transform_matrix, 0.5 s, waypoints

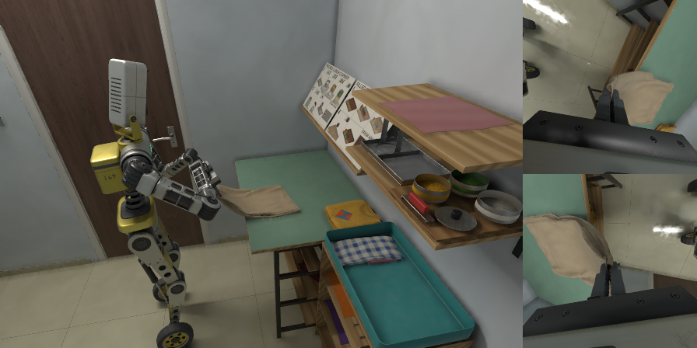R 375 -28 915, 38 1 -92, -92 -2 -38, 5. L 364 104 916, 39 1 -92, 92 2 39, 4. Base. Camera 181 -1308 1826, 27 80 -53, 93 -35 -5
right matrix: 0.020 -0.923 0.385 0.375 -1.000 -0.017 0.011 -0.028 -0.003 -0.385 -0.923 0.915; gripper: 0.005
left matrix: -0.018 0.922 0.387 0.364 1.000 0.016 0.007 0.104 0.001 0.387 -0.922 0.916; gripper: 0.004
base: 0.000 0.000 0.000

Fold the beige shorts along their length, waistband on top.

right matrix: 0.020 -0.934 0.356 0.372 -1.000 -0.019 0.004 -0.026 0.003 -0.356 -0.934 0.923; gripper: 0.000
left matrix: -0.014 0.932 0.361 0.361 1.000 0.014 0.005 0.106 -0.001 0.361 -0.932 0.923; gripper: 0.000
